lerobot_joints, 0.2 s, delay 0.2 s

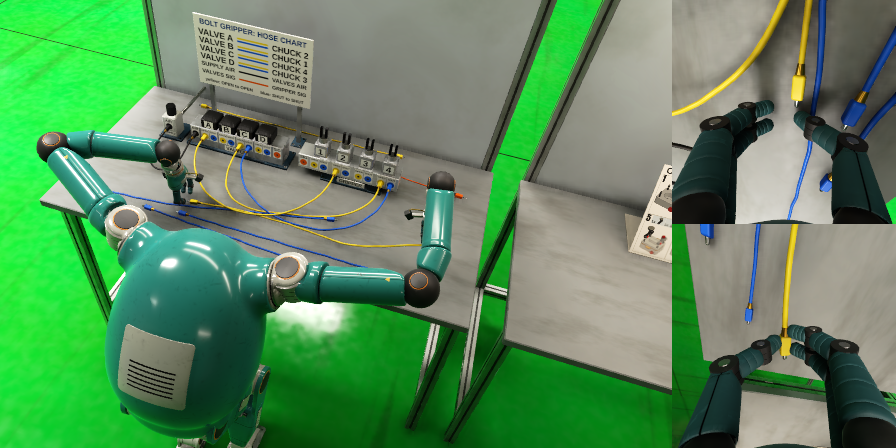R joints 133 118 -86 96 101 -105 -9, 409 -546 115, 2 -6 -100, 96 29 0, 6, tips 0 -11 145, 12 11 146, -12 13 147. L joints 127 97 -83 141 91 -80 82, 416 251 22, 26 3 -97, -95 -15 -26, 22, tips 0 20 145, 12 -19 146, -12 -19 146. Torso joints 322. Base. Camera -708 -496 1293, 67 14 -73, 29 -95 8
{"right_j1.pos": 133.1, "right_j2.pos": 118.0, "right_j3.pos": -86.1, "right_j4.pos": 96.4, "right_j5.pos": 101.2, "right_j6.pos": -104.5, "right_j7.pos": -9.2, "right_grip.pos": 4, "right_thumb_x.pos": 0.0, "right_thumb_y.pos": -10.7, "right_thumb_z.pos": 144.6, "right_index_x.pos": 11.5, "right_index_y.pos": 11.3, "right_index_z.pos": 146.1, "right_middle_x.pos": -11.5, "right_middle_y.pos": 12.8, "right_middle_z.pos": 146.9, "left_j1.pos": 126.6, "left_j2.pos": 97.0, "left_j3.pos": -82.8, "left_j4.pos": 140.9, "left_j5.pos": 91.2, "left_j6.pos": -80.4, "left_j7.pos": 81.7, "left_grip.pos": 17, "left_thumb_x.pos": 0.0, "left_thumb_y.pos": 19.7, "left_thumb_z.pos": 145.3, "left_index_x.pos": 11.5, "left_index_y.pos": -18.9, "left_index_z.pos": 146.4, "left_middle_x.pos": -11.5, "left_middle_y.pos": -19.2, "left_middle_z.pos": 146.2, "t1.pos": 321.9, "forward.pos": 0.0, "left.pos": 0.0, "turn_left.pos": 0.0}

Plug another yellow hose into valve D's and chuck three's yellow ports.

{"right_j1.pos": 133.1, "right_j2.pos": 118.0, "right_j3.pos": -86.1, "right_j4.pos": 96.3, "right_j5.pos": 101.2, "right_j6.pos": -104.6, "right_j7.pos": -9.2, "right_grip.pos": 0, "right_thumb_x.pos": 0.0, "right_thumb_y.pos": 8.9, "right_thumb_z.pos": 134.6, "right_index_x.pos": 11.5, "right_index_y.pos": -2.2, "right_index_z.pos": 140.5, "right_middle_x.pos": -11.5, "right_middle_y.pos": -4.9, "right_middle_z.pos": 139.5, "left_j1.pos": 126.6, "left_j2.pos": 97.2, "left_j3.pos": -82.6, "left_j4.pos": 142.4, "left_j5.pos": 91.3, "left_j6.pos": -80.5, "left_j7.pos": 83.0, "left_grip.pos": 17, "left_thumb_x.pos": 0.0, "left_thumb_y.pos": 19.8, "left_thumb_z.pos": 145.4, "left_index_x.pos": 11.5, "left_index_y.pos": -18.6, "left_index_z.pos": 146.7, "left_middle_x.pos": -11.5, "left_middle_y.pos": -19.3, "left_middle_z.pos": 146.1, "t1.pos": 321.9, "forward.pos": 0.2, "left.pos": 0.0, "turn_left.pos": 0.0}
